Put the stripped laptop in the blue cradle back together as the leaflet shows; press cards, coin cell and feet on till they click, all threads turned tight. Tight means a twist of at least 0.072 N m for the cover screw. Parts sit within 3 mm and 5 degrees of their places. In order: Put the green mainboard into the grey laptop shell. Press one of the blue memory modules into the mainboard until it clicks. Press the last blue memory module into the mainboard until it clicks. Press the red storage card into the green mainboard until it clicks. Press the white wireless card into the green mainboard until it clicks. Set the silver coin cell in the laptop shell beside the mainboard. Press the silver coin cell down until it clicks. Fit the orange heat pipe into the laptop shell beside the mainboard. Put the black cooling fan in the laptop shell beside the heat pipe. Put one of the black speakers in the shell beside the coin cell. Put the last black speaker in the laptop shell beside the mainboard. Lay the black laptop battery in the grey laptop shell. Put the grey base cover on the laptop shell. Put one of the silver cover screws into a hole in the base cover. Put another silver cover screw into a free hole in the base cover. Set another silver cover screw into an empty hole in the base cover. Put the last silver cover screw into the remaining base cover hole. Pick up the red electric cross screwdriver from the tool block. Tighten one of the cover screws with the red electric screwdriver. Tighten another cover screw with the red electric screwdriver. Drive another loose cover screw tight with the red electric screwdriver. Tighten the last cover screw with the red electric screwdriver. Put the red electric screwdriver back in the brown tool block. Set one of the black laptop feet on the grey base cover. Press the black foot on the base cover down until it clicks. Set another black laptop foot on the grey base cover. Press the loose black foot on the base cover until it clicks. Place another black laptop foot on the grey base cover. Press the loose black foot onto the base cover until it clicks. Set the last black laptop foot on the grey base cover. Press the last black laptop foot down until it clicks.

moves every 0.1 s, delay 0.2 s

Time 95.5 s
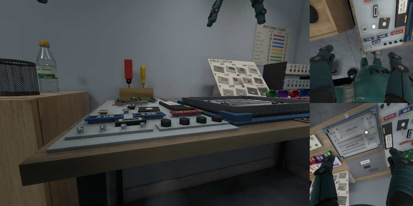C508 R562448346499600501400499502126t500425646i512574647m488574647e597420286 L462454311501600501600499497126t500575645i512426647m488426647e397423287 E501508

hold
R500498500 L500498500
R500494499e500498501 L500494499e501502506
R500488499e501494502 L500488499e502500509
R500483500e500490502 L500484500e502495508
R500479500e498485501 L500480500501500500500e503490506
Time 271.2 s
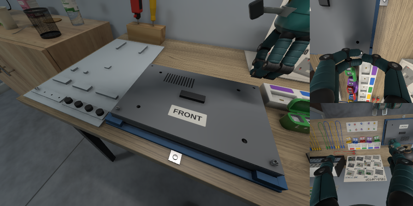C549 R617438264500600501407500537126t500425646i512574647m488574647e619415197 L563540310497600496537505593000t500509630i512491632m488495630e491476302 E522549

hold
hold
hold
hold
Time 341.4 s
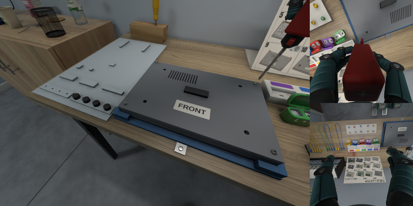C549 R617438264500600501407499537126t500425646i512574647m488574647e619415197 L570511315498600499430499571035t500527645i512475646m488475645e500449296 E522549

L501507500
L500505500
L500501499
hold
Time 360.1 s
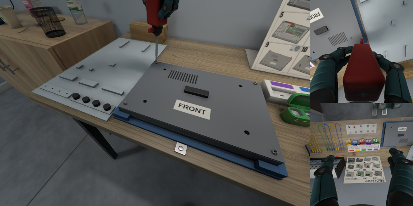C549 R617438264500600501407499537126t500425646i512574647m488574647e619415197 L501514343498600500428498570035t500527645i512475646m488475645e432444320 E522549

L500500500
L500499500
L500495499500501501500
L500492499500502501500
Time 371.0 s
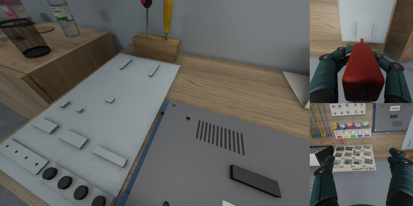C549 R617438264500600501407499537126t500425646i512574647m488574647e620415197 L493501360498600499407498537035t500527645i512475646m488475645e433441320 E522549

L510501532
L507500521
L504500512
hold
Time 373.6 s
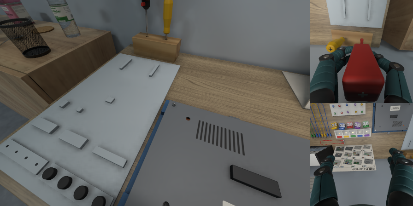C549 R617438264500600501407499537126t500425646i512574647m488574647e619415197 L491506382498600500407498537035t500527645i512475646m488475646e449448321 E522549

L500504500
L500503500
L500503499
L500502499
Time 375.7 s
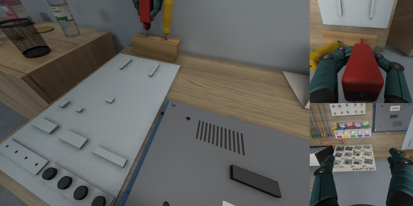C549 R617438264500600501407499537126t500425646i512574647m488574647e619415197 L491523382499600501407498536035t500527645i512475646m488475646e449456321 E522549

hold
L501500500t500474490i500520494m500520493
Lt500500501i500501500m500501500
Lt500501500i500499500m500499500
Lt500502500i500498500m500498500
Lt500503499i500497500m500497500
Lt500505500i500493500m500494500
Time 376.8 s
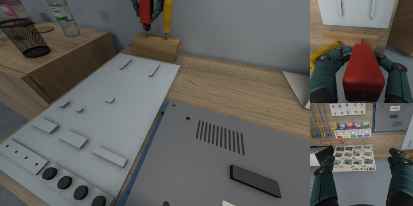C549 R617438264500600501407499537126t500425646i512574647m488574647e619415197 L492523382499600500407499537050t500535645i512467646m488468646e449457321 E522549

Lm500499500
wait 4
L500500500
hold
hold
L500488500
L500473500
L500455500
L498447498
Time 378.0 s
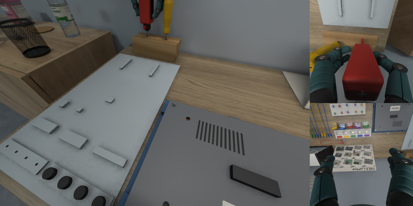C549 R617438264500600501407499537126t500425646i512574647m488574647e619415197 L492522382499600500407499537051t500535645i512466646m488467646e449456321 E522549

L497454485
L495467470
L492480460
L492491453
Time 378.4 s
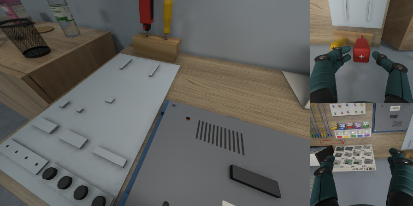C549 R617438264500600501407499537126t500425646i512574647m488574647e619415197 L491500377499600501407499537051t500535645i512466646m488467646e440443321 E522549

L493498453
L494500463
L496501476e486493496
L499501489
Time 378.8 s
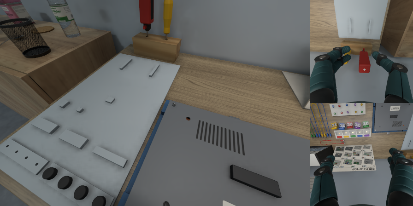C549 R617438264500600501407499537126t500425646i512574647m488574647e619415197 L488496359499600501407498537051t500535645i512466646m488467646e424438318 E522549

L500500497
hold
L500500500
B499499500
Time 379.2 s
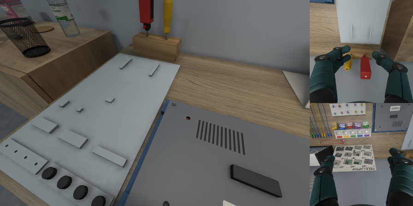C549 R617438264500600501407499537126t500425646i512574647m488574647e619415197 L487496354499600501407499537051t500535645i512466646m488467646e423436317 E522549

B493495500
B483488500
B474480500
B466474500
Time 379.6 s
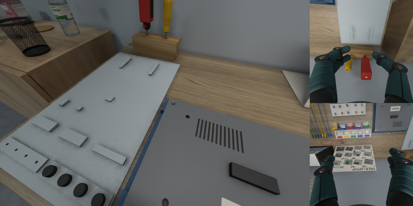C549 R617438264500600501407500537126t500425646i512574647m488574647e619415197 L487496354499600500407499537051t500535645i512466646m488467646e423436317 E522549

B460470500
L500500499500500501500 B457468500
B458468500
B461471500
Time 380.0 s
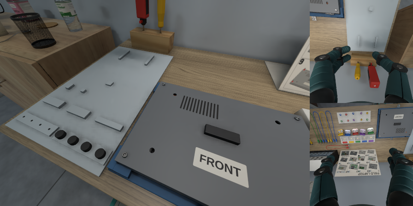C549 R617438264500600501407499537126t500425646i512574647m488574647e619415197 L487496354499600500407499537051t500535645i512466646m488467646e423436317 E522549

B467475500
B474481500
B484488500
B494495500
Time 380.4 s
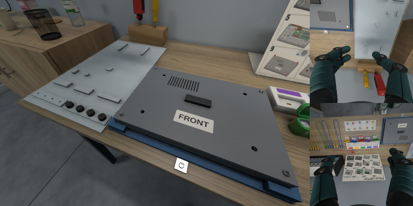C548 R617438263500600501407499537126t500425646i512574647m488574647e619415200 L487496354498600501407498537051t500535645i512466646m488467646e423436320 E522549

hold
hold
hold
hold
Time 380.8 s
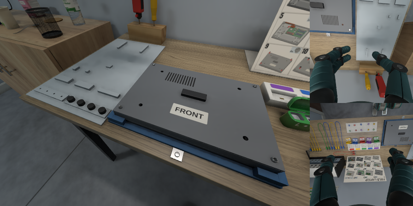C549 R617438264500600501407499537126t500425646i512574647m488574647e620415197 L487496354498600500407498537051t500535645i512466646m488467646e423436317 E522549

hold
hold
hold
hold
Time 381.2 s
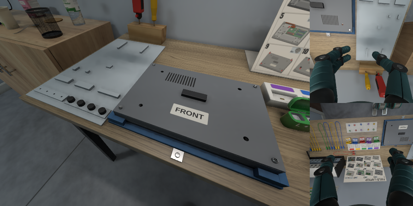C549 R617438264500600501407499537126t500425646i512574647m488574647e619415197 L487496354498600501407498537051t500535645i512466646m488467646e423436317 E522549

hold
L497504491500503500500t500496500i500504500m500503500
L493510482500507500500t500488500i500512500m500511500
L489516470500514500500
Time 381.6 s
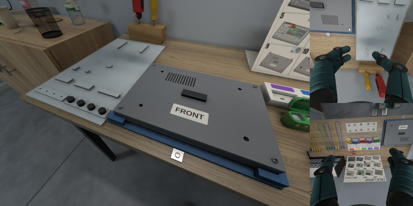C549 R617438264500600501407499537126t500425646i512574647m488574647e619415197 L487497353498600501408498538051t500534645i512467646m488467646e422436317 E522549

L486521460499521499500t500489500i500512500m500511500
L484523456499526499500t500496499i500503499m500502500
L483523455498529500500t500481493i500514495m500514496
L484522457498531500500t500497501i500503501m500504501
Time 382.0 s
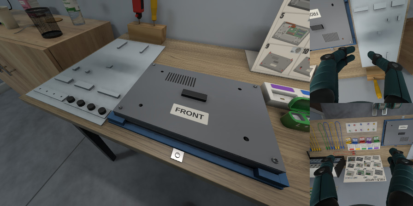C549 R617438264500600501407499537126t500425646i512574647m488574647e619415197 L482504339499600501419499559027t500523645i512479646m488478646e414438315 E522549

L486522459498531499500
L486521460499531499500t500495499i500504499m500505499e483503492
L486521461499531500500t500503501i500499501m500499501e487503494
L486522461498531500500e488505495
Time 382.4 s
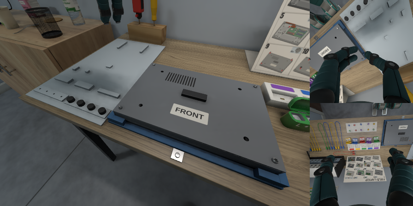C549 R617438264500600501407499537126t500425646i512574647m488574647e619415197 L475515319500600500460500592016t500516645i512483646m488483646e403441311 E522549

L486526461498530500500
L488532465498530499500
L489541469498530500500
L492545479499526500500
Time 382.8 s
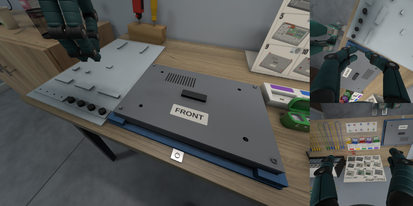C549 R617438264500600501407499537126t500425646i512574647m488574647e619415197 L469527302499600498505502600019t500518645i512483647m488483647e399446309 E522549

L496544489499520500500e508525507
L499534496499511500500e507518506
L500522500500505499500
L500510501
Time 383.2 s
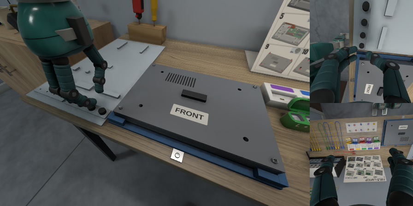C549 R617438264500600501407499537126t500425646i512574647m488574647e619415197 L467545296498600497535504594019t500519645i512483647m488482647e402456312 E522549

L500503500
hold
hold
hold
hold
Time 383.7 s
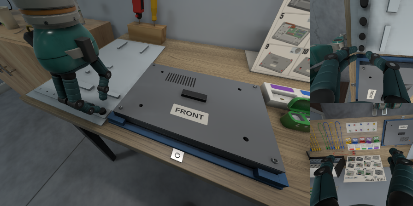C549 R617438264500600501407499537126t500425646i512574647m488574647e619415197 L467548296499600497537503593019t500519645i512483647m488482647e402458312 E522549

hold
hold
hold
L500500501
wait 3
L500507501500500501500
L499514502
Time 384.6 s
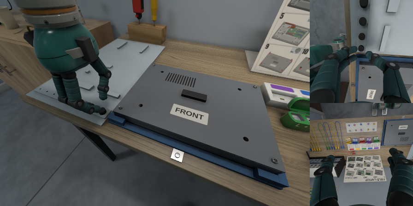C549 R617438264500600501407499537126t500425646i512574647m488574647e619415197 L467548296499600497537503593019t500519645i512483647m488482647e402458312 E522549

L499516502
L499513501
L500507500
hold
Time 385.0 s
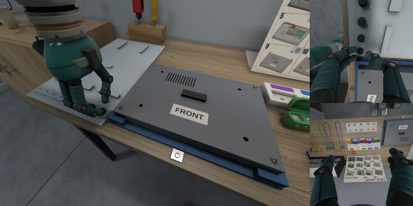C549 R617438264500600501407499537126t500425646i512574647m488574647e619415197 L466553297498600497536503593019t500519645i512483647m488482647e403462313 E522549

hold
Lt500496500i500505500m500505500
Lt500495500i500506500m500506500
hold
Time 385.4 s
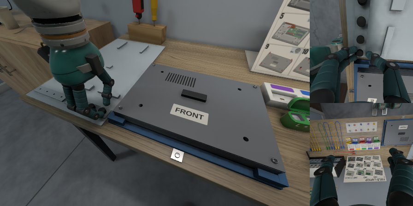C549 R617438264500600501407499537126t500425646i512574647m488574647e619415197 L466554297498600497537503593019t500519645i512483647m488483647e403462313 E522549

Lt500495500i500506499m500501499
L500501500t500495500i500506499
Lt500501500i500503500
Lt500498499i500502499m500506499
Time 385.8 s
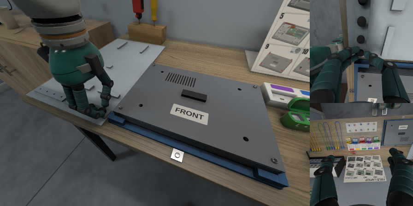C549 R617438264500600501407499537126t500425646i512574647m488574647e619415197 L466554297498600497537503593010t500514646i512489647m488486647e403462313 E522549

Lt500496498i500504498m500508498
Li500503498m500506499
hold
hold
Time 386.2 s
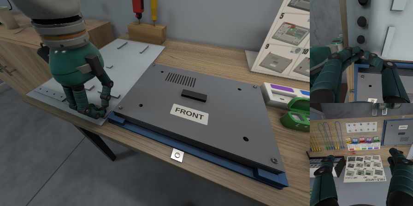C549 R617438264500600501407499537126t500425646i512574647m488574647e619415197 L466554297498600497537503593008t500513645i512490646m488487647e403462313 E522549

L500494500
L501485501
L507473501
L517466502m500505498e511480506
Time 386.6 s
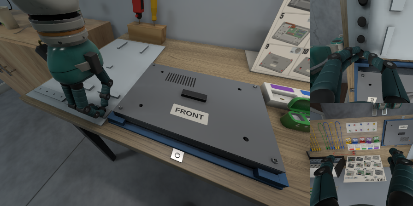C549 R617438264500600501407499537126t500425646i512574647m488574647e619415197 L467551297498600497536503593008t500513645i512490646m488487647e402460313 E522549

L536471505t500495498e532487514
L554481508e550498520
L563491510e560505519
L565498509e562508514
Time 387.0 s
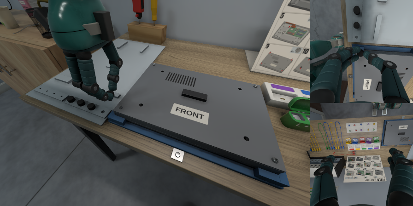C549 R617437264500600501407499537126t500425646i512574647m488574647e620415197 L481539299498600498536503593008t500513645i512490646m488487647e415455318 E522549

L565499510e561508508
L565500509e560508503
L565501509
L566500510
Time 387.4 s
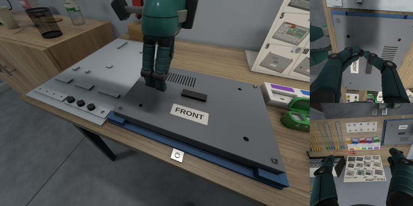C549 R617438264500600501407500537126t500425646i512574647m488574647e620415197 L510538303498600497536504593008t500513645i512490646m488487647e442459322 E522549

L565499510
L564500510501500499500
L561502510
L555504509
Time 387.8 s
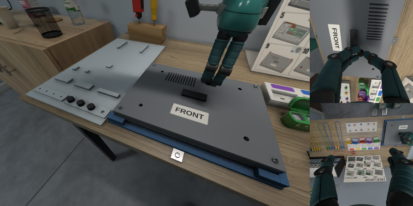C549 R617438264500600501407500537126t500425646i512574647m488574647e619415197 L539538307498600496537504593008t500513645i512490646m488487647e468462317 E522549

L538507506
L521509504
L508507503
hold
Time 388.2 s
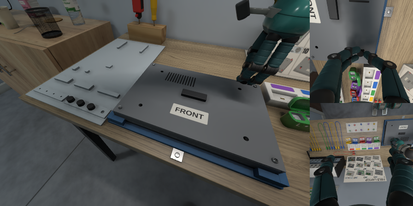C549 R617438264500600501407499537126t500425646i512574647m488574647e619415197 L556541310498600497536504593008t500513645i512490646m488487647e484466309 E522549

hold
hold
hold
hold
hold
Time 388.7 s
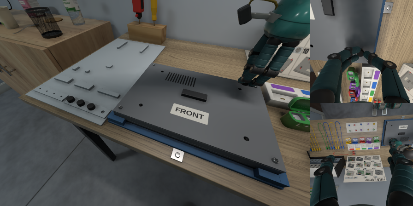C549 R617438264500600501407499537126t500425646i512574647m488574647e619415197 L556541310498600497536503593008t500513645i512490646m488487647e485467308 E522549

L500506501
L500512501
L500512501499501499500
L500507501
L500503500500500500500
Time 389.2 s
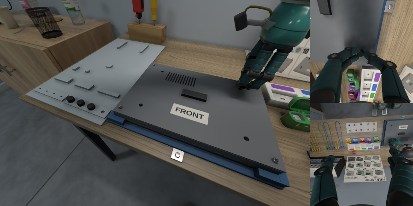C549 R617438264500600501407499537126t500425646i512574647m488574647e619415197 L556545311499600496537504593008t500513645i512490646m488487647e485469308 E522549

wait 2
Li500501500m500504499
Lt500499500m500501500
Lt500501500i500499500m500499500
L500501500t500502500i500498500m500498500
Lt500504500i500496500m500497500
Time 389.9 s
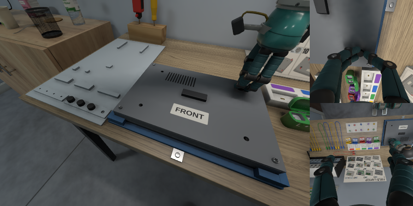C549 R617438264500600501407499537126t500425646i512574647m488574647e620415197 L556546311499600496537504593009t500514646i512490646m488486647e485469308 E522549

Lt500504500i500496500m500496500
hold
Li500496500m500499500
L500499500
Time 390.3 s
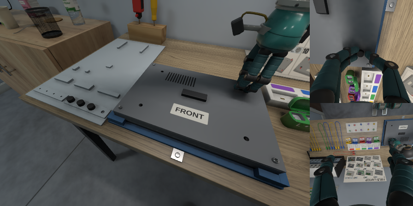C549 R617438264500600501407499537126t500425646i512574647m488574647e619415197 L556546311499600496537504593016t500517646i512486646m488483647e485470308 E522549

L500494500
L499489498
L497490492m500500499
L495495487
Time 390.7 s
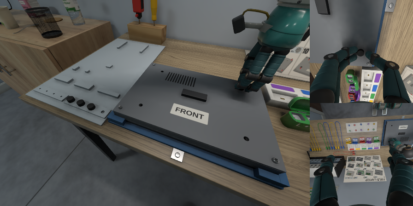C549 R617438264500600501407499537126t500425646i512574647m488574647e619415197 L556544310499600497537504593019t500518646i512483646m488482647e485469308 E522549

L496501487
L498504491
L499504496500499500500
hold
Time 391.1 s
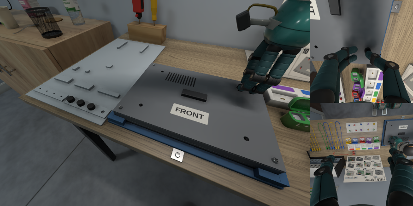C549 R617438264500600501407499537126t500425646i512574647m488574647e620415197 L555543306499600497537504593019t500518645i512483646m488482646e483467309 E522549

hold
hold
L500503500
L500507500
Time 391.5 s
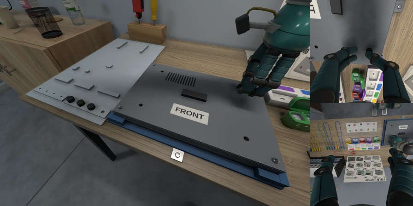C549 R617438264500600501407499537126t500425646i512574647m488574647e620415197 L555544305499600497536503593019t500518645i512483646m488482646e483468309 E522549

L499511499
L499515498t500503501
L499516498t500504502
L498515497t500506503
